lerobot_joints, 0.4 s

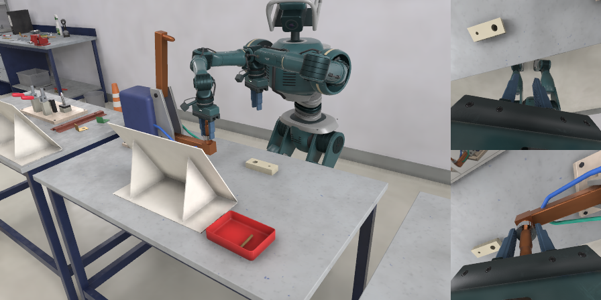R joints 99 6 -99 67 -79 86 -125, 525 7 132, 0 0 -100, 8 -100 0, 39. L joints 109 27 -88 123 110 -89 83, 304 50 202, -1 -1 -100, -23 -97 1, 30. Torso joints 388. Base. Camera 1266 1132 710, -53 -73 -44, -79 61 -6
{"right_j1.pos": 99.0, "right_j2.pos": 5.9, "right_j3.pos": -99.5, "right_j4.pos": 66.9, "right_j5.pos": -78.6, "right_j6.pos": 85.9, "right_j7.pos": -124.6, "right_grip.pos": 36, "left_j1.pos": 109.0, "left_j2.pos": 27.0, "left_j3.pos": -88.3, "left_j4.pos": 123.2, "left_j5.pos": 110.2, "left_j6.pos": -88.9, "left_j7.pos": 82.8, "left_grip.pos": 27, "t1.pos": 388.0, "forward.pos": 0.0, "left.pos": 0.0, "turn_left.pos": 0.0}

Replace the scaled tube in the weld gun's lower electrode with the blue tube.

{"right_j1.pos": 101.1, "right_j2.pos": 5.0, "right_j3.pos": -103.1, "right_j4.pos": 66.3, "right_j5.pos": -75.0, "right_j6.pos": 83.9, "right_j7.pos": -73.1, "right_grip.pos": 27, "left_j1.pos": 109.0, "left_j2.pos": 27.1, "left_j3.pos": -88.3, "left_j4.pos": 123.2, "left_j5.pos": 110.2, "left_j6.pos": -88.9, "left_j7.pos": 82.7, "left_grip.pos": 27, "t1.pos": 387.7, "forward.pos": 0.0, "left.pos": 0.0, "turn_left.pos": 0.0}
